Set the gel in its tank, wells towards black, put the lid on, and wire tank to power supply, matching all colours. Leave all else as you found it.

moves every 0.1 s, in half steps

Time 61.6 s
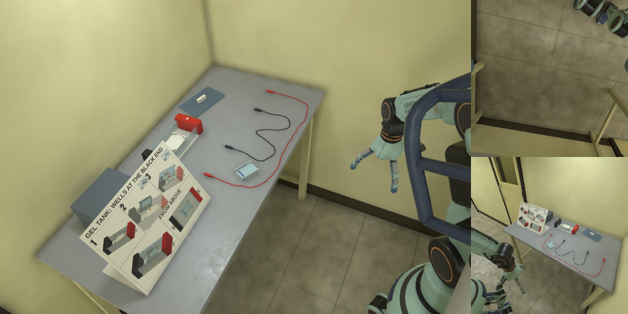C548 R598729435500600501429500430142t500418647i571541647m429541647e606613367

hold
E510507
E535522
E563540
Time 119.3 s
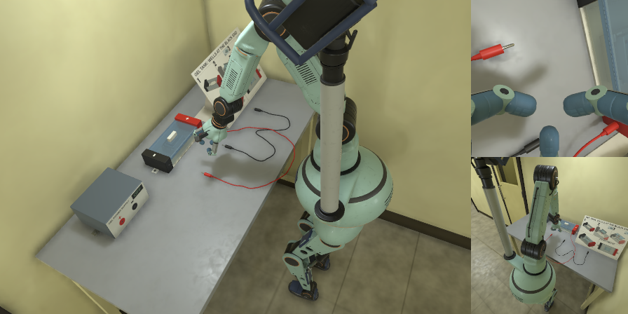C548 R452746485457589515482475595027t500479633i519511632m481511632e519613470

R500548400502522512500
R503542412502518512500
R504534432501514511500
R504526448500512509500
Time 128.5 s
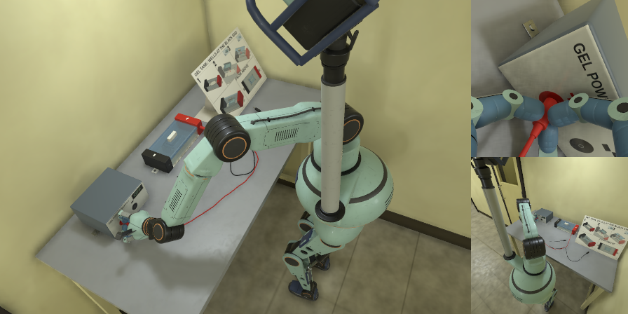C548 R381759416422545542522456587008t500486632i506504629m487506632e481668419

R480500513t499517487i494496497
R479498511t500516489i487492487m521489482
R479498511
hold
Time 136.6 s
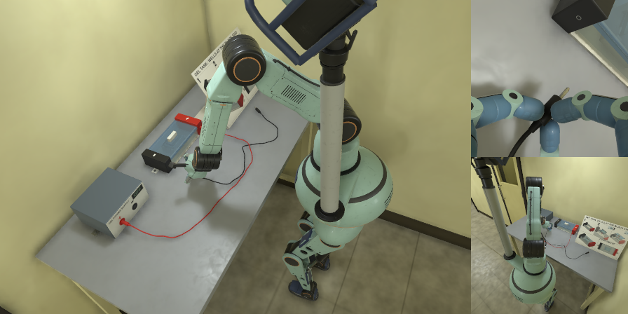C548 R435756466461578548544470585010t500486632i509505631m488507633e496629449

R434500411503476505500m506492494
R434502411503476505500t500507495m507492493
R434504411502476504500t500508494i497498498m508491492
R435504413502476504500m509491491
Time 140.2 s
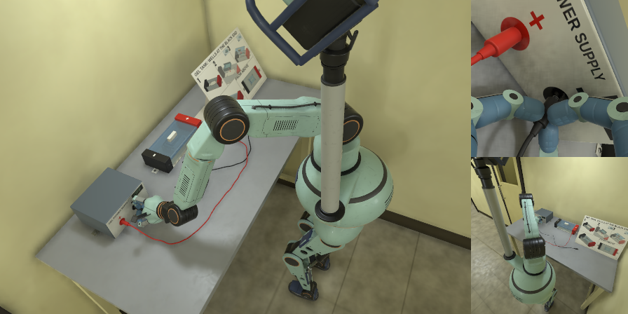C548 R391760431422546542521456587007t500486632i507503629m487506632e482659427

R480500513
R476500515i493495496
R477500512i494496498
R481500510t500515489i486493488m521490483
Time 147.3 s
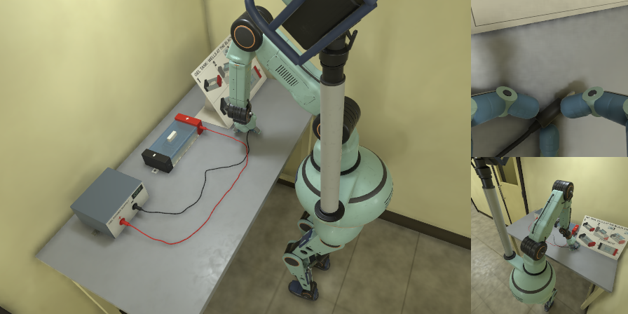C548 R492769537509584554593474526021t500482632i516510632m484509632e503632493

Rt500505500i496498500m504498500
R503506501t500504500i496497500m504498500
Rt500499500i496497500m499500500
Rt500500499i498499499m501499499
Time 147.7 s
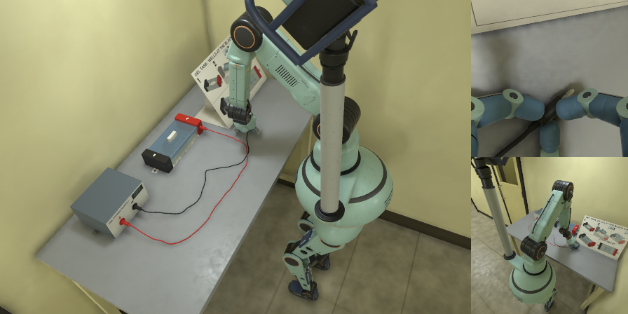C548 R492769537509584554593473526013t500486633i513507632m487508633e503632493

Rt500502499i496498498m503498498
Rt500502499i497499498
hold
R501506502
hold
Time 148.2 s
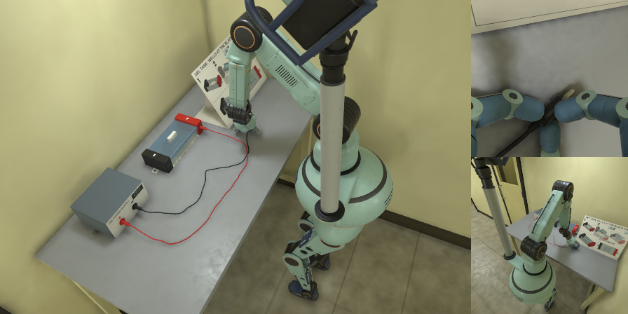C548 R492769537509584554593474526012t500486632i511507630m488508632e503632493

hold
hold
Ri499499501m502497498
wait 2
R498488496501498502500t500502499m503496498
R491470491500494504500
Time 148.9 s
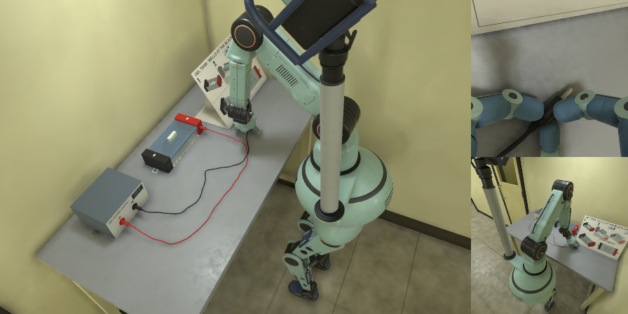C548 R491767536507584554593475527011t500486632i511506631m488507632e504631492

R479456477499486507500t500504498i498499500m504496497
R466454462499480507500t500505498i497498499m505495496
R450458445502472508500t500505497i497498498m506495495
R439468433503466505500t500506497i497498498m507494495
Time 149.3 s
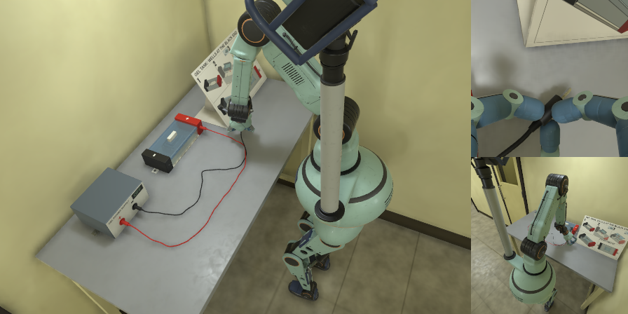C548 R482758527493583555588479543010t500486632i509505631m488507632e509623484

R430476424504460503500t500506496i497498498m507493494
R426484422504458503500t500507496i497498499m508492493
R425494420504458503500t500507495i497498499m509492492
R425500420504458503500t500508495m509491492
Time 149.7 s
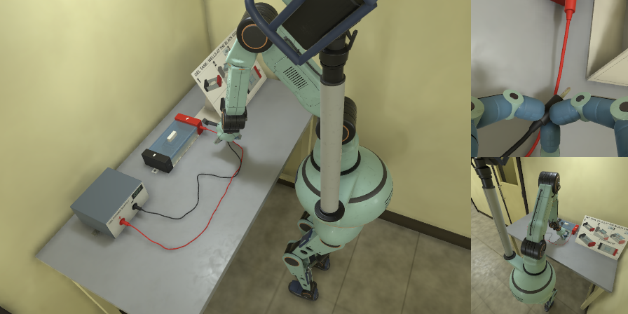C548 R466755509475581553571478567009t500486632i508504630m488508633e507621473

R425504420505458502500t500508494i497499499m510491491
R423506421505456502500
R423508421506456503500i498499500m509490491
R423512421508456502500
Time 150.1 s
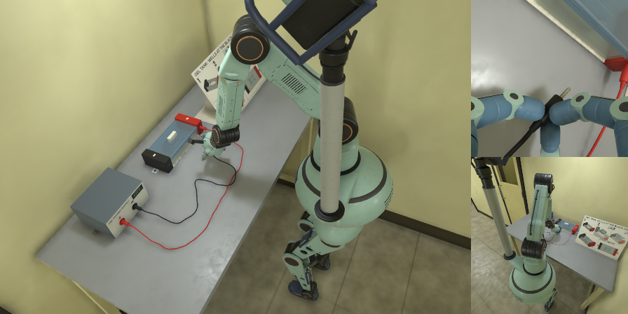C548 R448756491458578546546475585008t500486632i508504630m488508633e502624465

R426514426508456502500
R430514433509458504500
R436514444509462504500
R444514455508468502500
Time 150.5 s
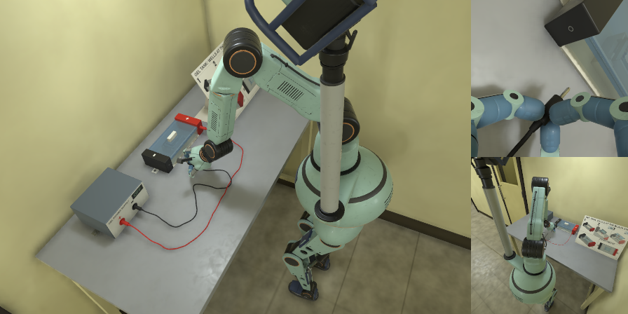C548 R433759477444574538521468593008t500486632i508504630m488508633e495630458

R454514470506474503500i499500501m509489490
R464512479506478503500
R478506489
Rt500506495i502501502m506492493
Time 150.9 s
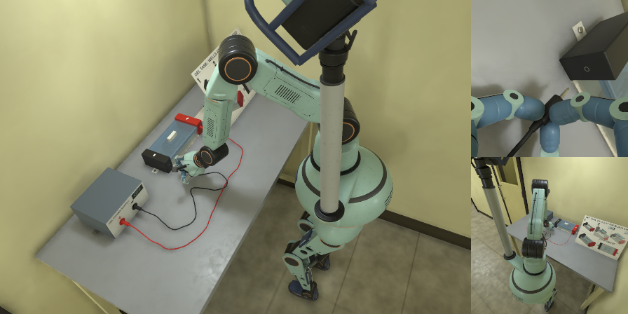C548 R426761473439572534510465593008t500486632i508504630m488507633e492633457

hold
R501500502500498500500t500507495m507491493
hold
hold
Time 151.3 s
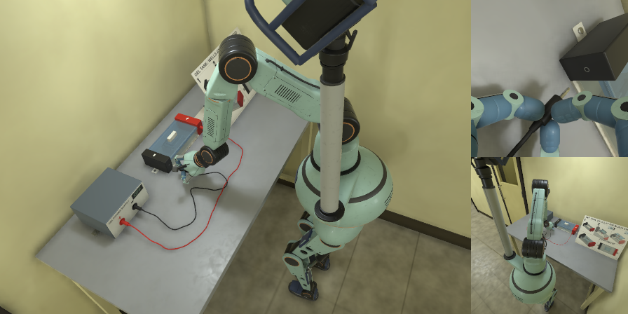C548 R427761473439572533509465593010t500486632i509505631m488507632e492633457

R489498506499500498500
R478496514498500496500
R473496517
R475498516499500498500
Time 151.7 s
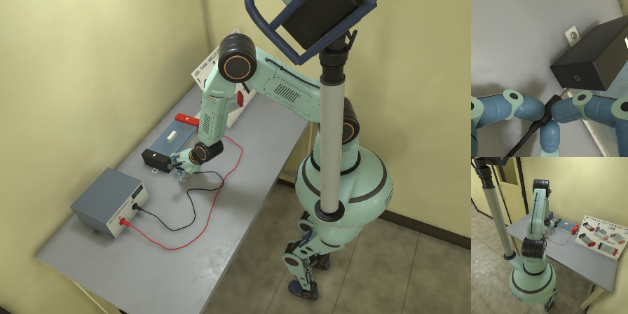C548 R422760476440573532508465594010t500486632i509505631m488507632e492634459

R479500511499500498500
R486500508
R489500506
R489500506
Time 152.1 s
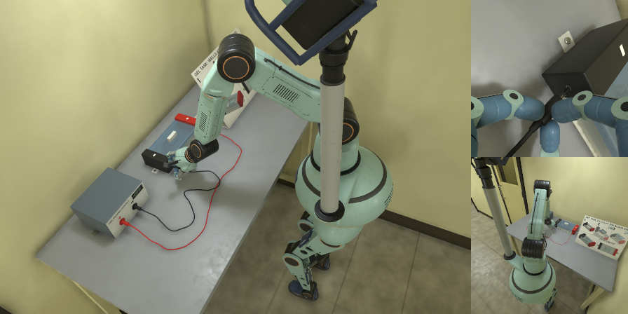C548 R419760478441574532508466594010t500486632i509505631m488507632e491635460

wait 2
R500500500
hold
Rt500508495i498500500m509490492
R498500501504500507500t500511492i493497496m513488488
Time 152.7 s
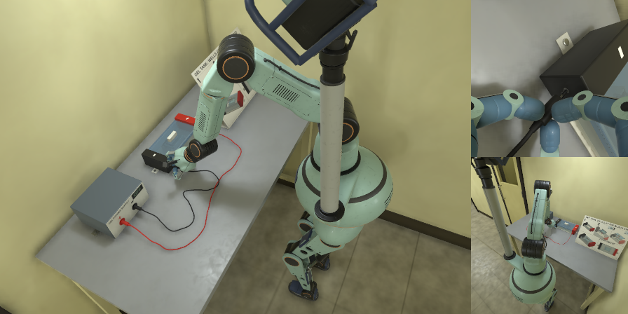C548 R418760478441574532508466594010t500486632i510505632m488507632e491635461

R496500502508500514500t500512491i492496495m514487486
R495502503510500519500
R495500503511500524500t499513490i493496496m515486485
R495500503511500524500t499515488i493495495m517486482
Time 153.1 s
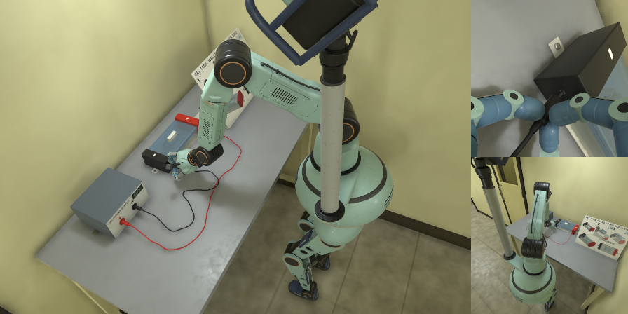C548 R418760478432563537513461591008t500486632i507504630m488507632e488639459

R493500504513500525500t499517487i491495495m519485480
R491502505512500523500t499517486i491495494m520484478
R491502505509500520500i492495495
R488500507508500514500t499517486
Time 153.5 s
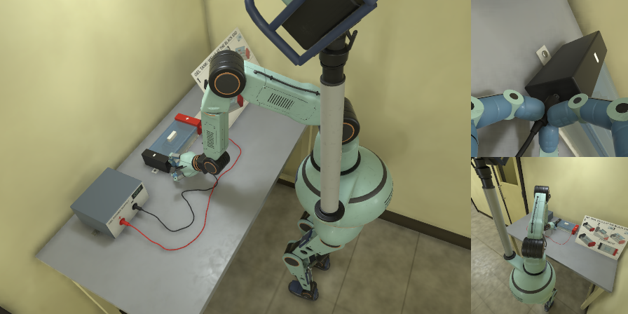C548 R416760479423548541519456588007t500486632i506504629m487506632e483645458

R484500509
R479498511t499517486i493496496m520485479
R477500512
R479500511t499517486i494496498
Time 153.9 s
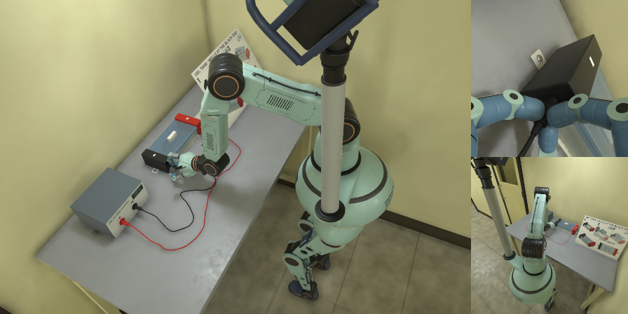C548 R415760480421546542520455587007t500486632i505504628m487506632e482647458

R479500511t500516488i487492488m521489482
hold
R481500510
Ri489493491
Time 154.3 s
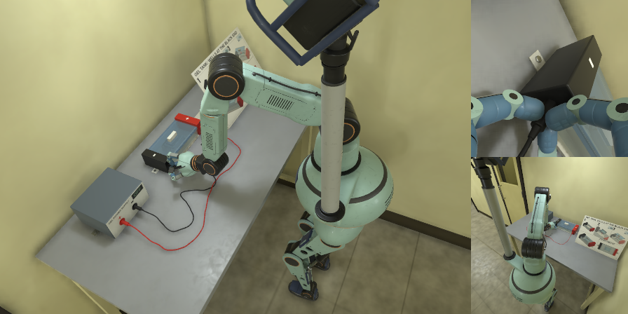C548 R414760480422546542520455587006t500486632i504503626m487505632e482647458

hold
R486500508t500512492i491495495m517492488
R491500505t500504497i497498498m507497496
R496500502t500499500i501500500m499500500
R502500499t500497500i503502500m497502500
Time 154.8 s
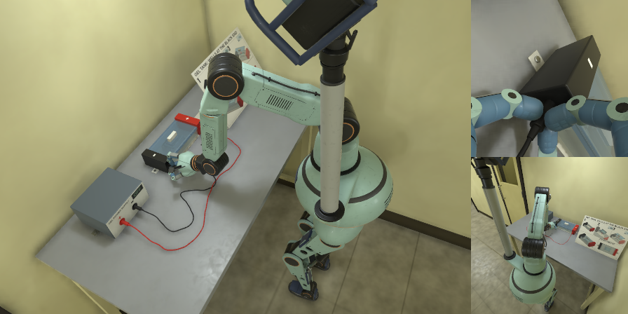C548 R414759480421545542521455587008t500484632i504502625m486506632e482647458

R507500496t500495500i505503501m496502500
R511498494t500484500i517510504m486509500
R512492493499500498500t500484501i519511505
R513478495496498497500t500490501i516509505m491507501
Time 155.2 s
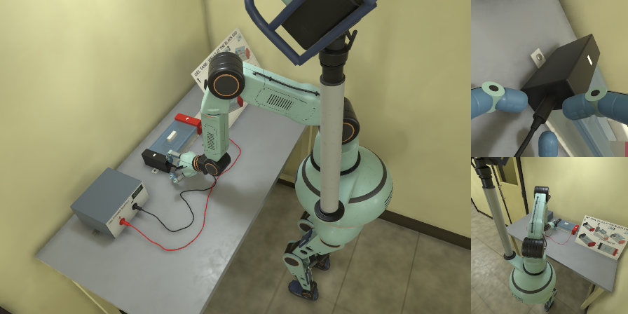C548 R416758479422546541520456587041t500469633i521512630m474514632e483646457

R512460498494498494500i509505503
R516444512493496488500
R518432529494494485500t500500499
R513428554497492481500i501501501
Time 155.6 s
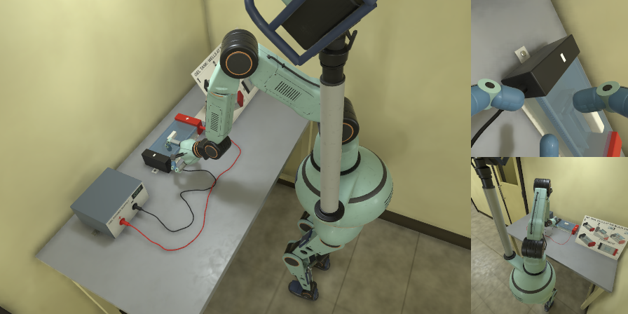C548 R420745483424554536513458590047t500468633i527515632m472516633e493632461

R505428572498490480500
R495430584503488480500
R490432592505486479500
R488432595506486481500
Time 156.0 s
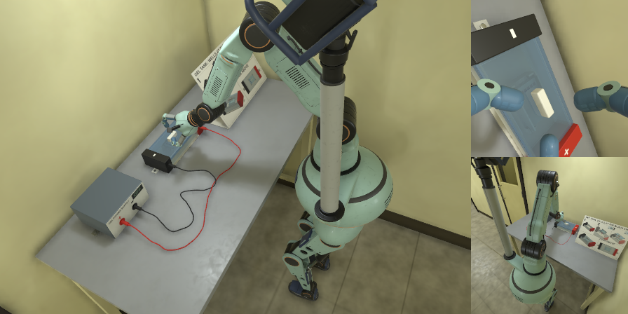C548 R419730502430565531497455589048t500468632i527516633m472516633e509619471

R487428598507486480500
R489432594507486480500
R491432593507484480500
R496432598506484478500
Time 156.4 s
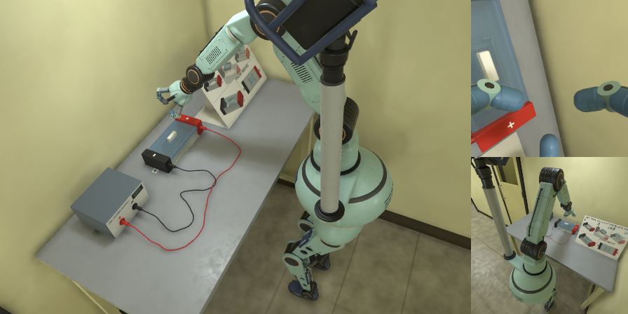C548 R417715522437573527480451585048t500468632i527516633m472516633e517615478

R502432601508482477500
R510432606507482476500
R518438606506482474500
R528446607506482474500
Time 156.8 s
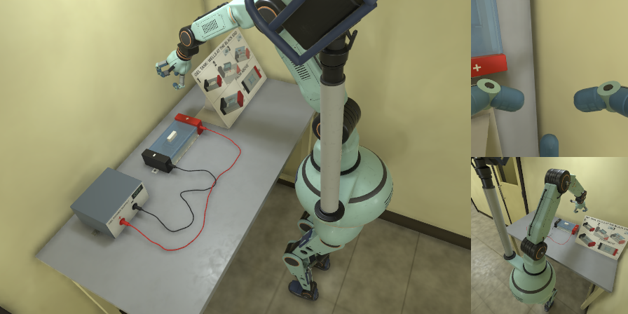C548 R421701546448582523459452578048t500468632i527516633m472516633e519616485

R537454607504480473500
R548464606503480471500
R557476601503480471500
R564488597503480471500
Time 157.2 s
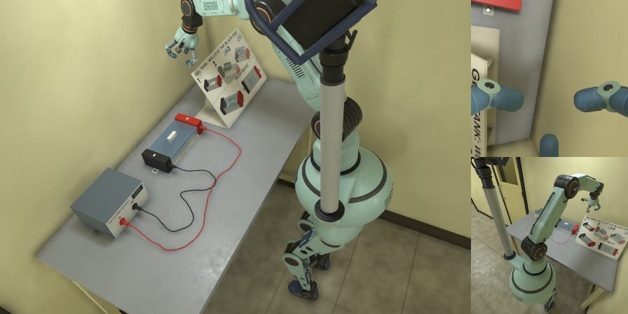C548 R432694568464591518438462568048t500468632i527516633m472516633e518623497

R572496595502478470500
R574506592500478470500
R573512588499478473500
R564516577501478477500
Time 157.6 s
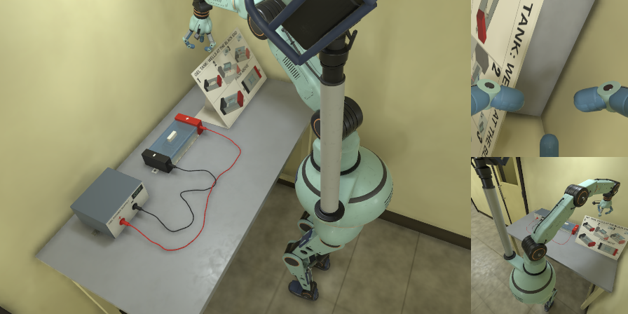C548 R449695588481597513420477556048t500468632i527516633m472516633e516634511

R552516563502480478500
R539514547500484484500
R529514537501486488500
R516508521
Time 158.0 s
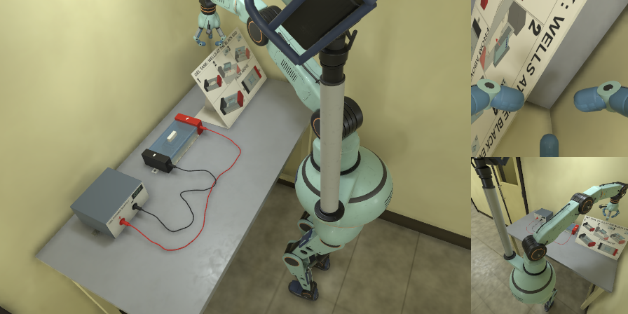C548 R457698598490599512412485546048t500468632i527516633m472516633e515645520

hold
R501498497502500499500
R499500498
R500502500t500505500i496497500m504498500
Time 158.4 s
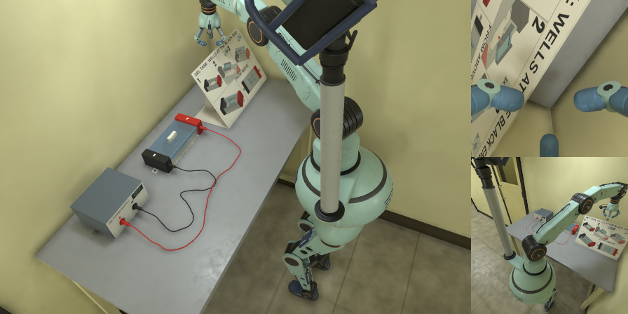C548 R458698598490599513412486545048t500468632i527516633m472516633e515645521

R498514501
R500526500i496497500m505498500
R502536499499500498500t500506500i495498500m505497500
R505540497496500497500t500506500i495498500m504497500
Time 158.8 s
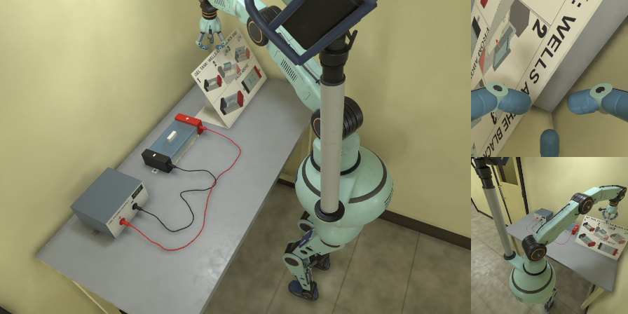C548 R458705598491599512412487546034t500475632i521513633m478513633e515645521

R514540492490500494500i495498500m504497500
R523532492487500489500t500503500i496497500m505497500
R525526491486500487500t500502500i496497500m505498500
R520520491488502491500t500503500i496497500m505498500
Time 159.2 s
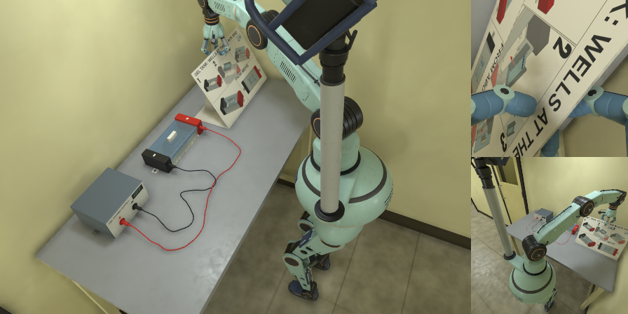C548 R462711596499600503412497547023t500479632i516509633m484510633e514650523

R513510495493502495500t500503500i495497500m505497500
Rt500504500i495497500m505497500
Rt500504500i495497499m505497499
Rt500504500i495497499m505497499
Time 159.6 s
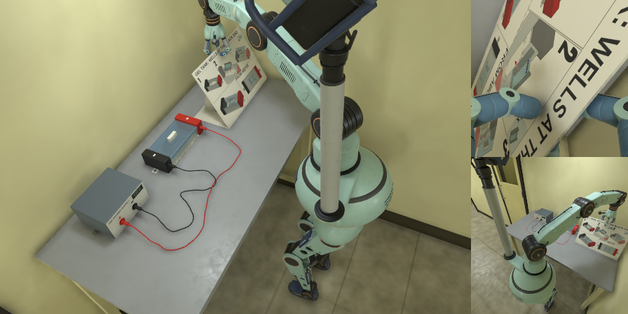C548 R464712595500600501412500547012t500484633i511506633m489507633e514652524

Rt500504500i495497500m505497500
Rt500504500i495497500m504497500
Rt500499500i495497500m505497500
Rt500501499i498498498m502498498
